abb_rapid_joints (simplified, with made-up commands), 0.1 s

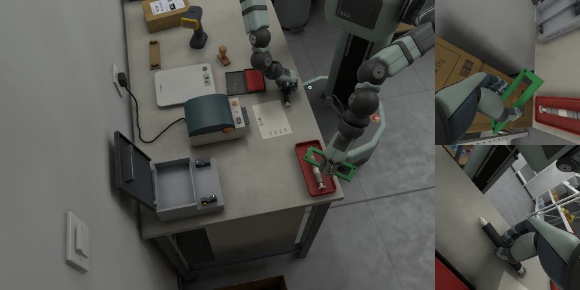R joints 123 26 38 103 20 -50 -135, 404 -98 15, 2 2 -100, -68 73 0, 13, tips 13 23 104, 18 49 105, 3 48 105, -10 47 103. L joints 128 12 36 60 42 -25 -30, 683 189 179, -1 0 -100, -100 -2 1, 43, tips 13 -13 104, 17 -68 105, 4 -68 106, -10 -67 102. Torso joints 618. Base. Camera 1225 292 1153, -37 -35 -86, -58 81 -8
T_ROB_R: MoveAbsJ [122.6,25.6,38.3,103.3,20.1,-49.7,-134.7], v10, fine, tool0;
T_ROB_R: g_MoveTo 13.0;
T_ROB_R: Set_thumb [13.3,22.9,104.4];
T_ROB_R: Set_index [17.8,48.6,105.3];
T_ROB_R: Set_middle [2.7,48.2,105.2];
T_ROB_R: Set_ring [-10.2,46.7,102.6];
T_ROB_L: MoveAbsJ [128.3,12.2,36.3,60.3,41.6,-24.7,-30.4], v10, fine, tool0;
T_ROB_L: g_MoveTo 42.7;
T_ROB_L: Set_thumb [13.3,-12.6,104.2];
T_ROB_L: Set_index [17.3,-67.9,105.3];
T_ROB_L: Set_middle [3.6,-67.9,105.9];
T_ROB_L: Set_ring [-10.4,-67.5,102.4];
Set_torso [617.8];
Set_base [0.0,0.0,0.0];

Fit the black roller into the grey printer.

T_ROB_R: MoveAbsJ [122.7,25.6,38.3,103.1,20.1,-50.0,-134.6], v10, fine, tool0;
T_ROB_R: g_MoveTo 0.0;
T_ROB_R: Set_thumb [13.8,26.9,103.4];
T_ROB_R: Set_index [17.8,45.7,104.8];
T_ROB_R: Set_middle [2.7,46.7,105.2];
T_ROB_R: Set_ring [-10.0,45.4,102.2];
T_ROB_L: g_MoveTo 27.9;
T_ROB_L: Set_thumb [13.4,-33.8,100.2];
T_ROB_L: Set_index [16.7,-55.7,104.2];
T_ROB_L: Set_middle [4.2,-62.7,105.0];
T_ROB_L: Set_ring [-10.2,-64.4,102.2];
